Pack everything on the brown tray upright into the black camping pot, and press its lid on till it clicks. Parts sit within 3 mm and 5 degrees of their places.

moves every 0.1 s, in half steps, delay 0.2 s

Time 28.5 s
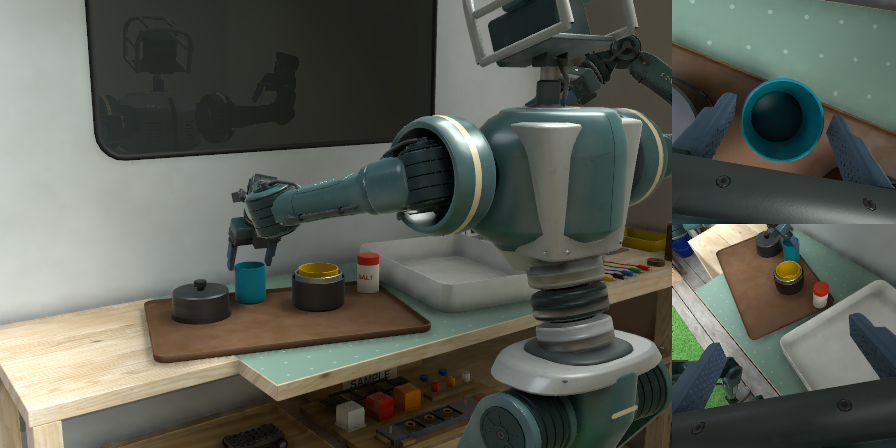C512 R607518639418557504499492600110e701533606 L448607656478588542589500545077e471557559

L500498500
L500486500
L502470501500502500500
L502442501500506500500
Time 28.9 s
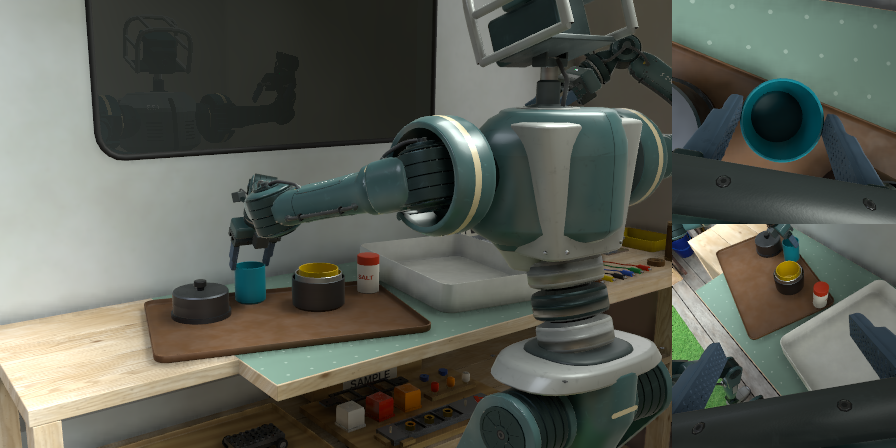C512 R607518639418557504499492600110e701533606 L448607656478588542589500545071e471557559

L506420499500508500500
L521404493500510500500
L540402489500512500500
L563418481500514500500
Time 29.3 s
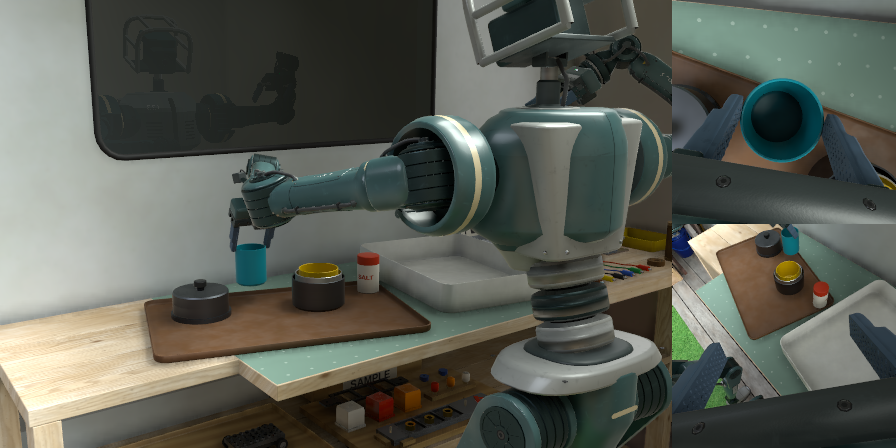C512 R607518639418557504499492600110e701533606 L449593656480588543591500541071e470552558

L582440475500512500500
L598466471500512498500
L604482470500512498500
L602496470498510500500
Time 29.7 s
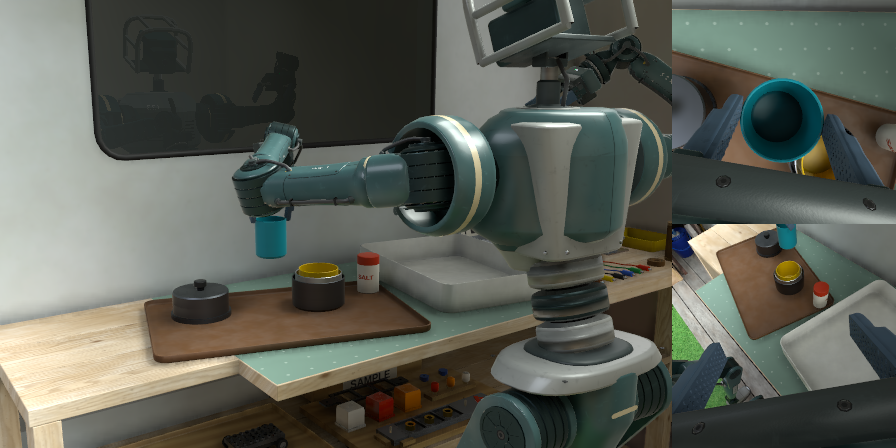C512 R607518639418557504499492600110e701533606 L467577651485588546595500532071e466546553

L590500473498508500500
L567504480500506498500
L542502486500504498500
L519502494
